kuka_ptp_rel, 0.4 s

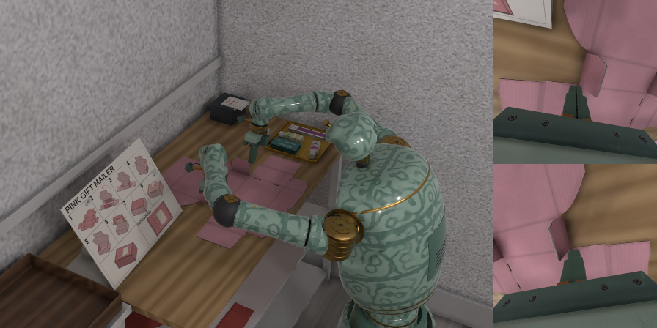R joints 118 39 -96 85 129 -95 73, 638 -194 861, 10 17 -98, 1 -98 -17, 0. L joints 119 22 -98 79 128 -90 81, 639 73 859, 10 -18 -98, -3 -98 18, 0. Torso joints 147. Base. Camera -323 1626 2276, 39 -72 -57, -88 -48 1

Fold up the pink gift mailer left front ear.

R: PTP_REL {A1 5.62, A2 10.78, A3 -5.55, A4 20.71, A5 0.57, A6 -3.50, A7 11.42}
L: PTP_REL {A1 5.14, A2 9.16, A3 -4.45, A4 22.25, A5 0.51, A6 -1.55, A7 13.45}
L: GRIP(5.0)
